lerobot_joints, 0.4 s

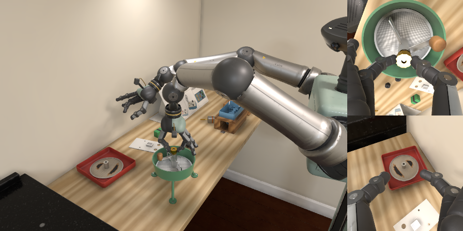R joints 107 9 -127 49 -7 33 -161, 833 46 238, 43 69 -58, 86 -51 4, 50, tips 0 -35 145, 23 102 129, 0 33 146, -23 103 129. L joints 128 17 -129 89 -65 36 -2, 587 139 175, 1 0 -100, 93 36 1, 19, tips 0 17 144, 23 -79 144, 0 -19 145, -23 -89 140. Torso joints 645. Camera 249 918 771, 35 -81 -47, -92 -39 -1
{"right_j1.pos": 107.1, "right_j2.pos": 9.2, "right_j3.pos": -127.0, "right_j4.pos": 49.4, "right_j5.pos": -7.2, "right_j6.pos": 32.7, "right_j7.pos": -160.8, "right_grip.pos": 39, "right_thumb_x.pos": 0.0, "right_thumb_y.pos": -34.7, "right_thumb_z.pos": 144.7, "right_index_x.pos": 23.0, "right_index_y.pos": 102.3, "right_index_z.pos": 129.4, "right_middle_x.pos": 0.0, "right_middle_y.pos": 32.5, "right_middle_z.pos": 146.3, "right_ring_x.pos": -23.0, "right_ring_y.pos": 102.5, "right_ring_z.pos": 129.3, "left_j1.pos": 127.9, "left_j2.pos": 17.3, "left_j3.pos": -129.3, "left_j4.pos": 88.8, "left_j5.pos": -64.5, "left_j6.pos": 35.8, "left_j7.pos": -1.5, "left_grip.pos": 15, "left_thumb_x.pos": 0.0, "left_thumb_y.pos": 17.1, "left_thumb_z.pos": 143.6, "left_index_x.pos": 23.0, "left_index_y.pos": -79.3, "left_index_z.pos": 144.5, "left_middle_x.pos": 0.0, "left_middle_y.pos": -19.3, "left_middle_z.pos": 145.3, "left_ring_x.pos": -23.0, "left_ring_y.pos": -88.7, "left_ring_z.pos": 140.3, "t1.pos": 644.6}

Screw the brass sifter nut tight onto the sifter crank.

{"right_j1.pos": 107.1, "right_j2.pos": 9.1, "right_j3.pos": -127.0, "right_j4.pos": 49.3, "right_j5.pos": -7.3, "right_j6.pos": 32.8, "right_j7.pos": -160.8, "right_grip.pos": 40, "right_thumb_x.pos": 0.0, "right_thumb_y.pos": -35.1, "right_thumb_z.pos": 144.7, "right_index_x.pos": 23.0, "right_index_y.pos": 101.3, "right_index_z.pos": 129.5, "right_middle_x.pos": 0.0, "right_middle_y.pos": 32.2, "right_middle_z.pos": 146.1, "right_ring_x.pos": -23.0, "right_ring_y.pos": 101.9, "right_ring_z.pos": 128.9, "left_j1.pos": 127.5, "left_j2.pos": 17.8, "left_j3.pos": -128.2, "left_j4.pos": 88.8, "left_j5.pos": -65.7, "left_j6.pos": 34.9, "left_j7.pos": -54.9, "left_grip.pos": 3, "left_thumb_x.pos": 0.0, "left_thumb_y.pos": -16.1, "left_thumb_z.pos": 123.2, "left_index_x.pos": 23.0, "left_index_y.pos": -77.7, "left_index_z.pos": 145.4, "left_middle_x.pos": 0.0, "left_middle_y.pos": 29.7, "left_middle_z.pos": 111.4, "left_ring_x.pos": -23.0, "left_ring_y.pos": -88.9, "left_ring_z.pos": 140.3, "t1.pos": 644.2}
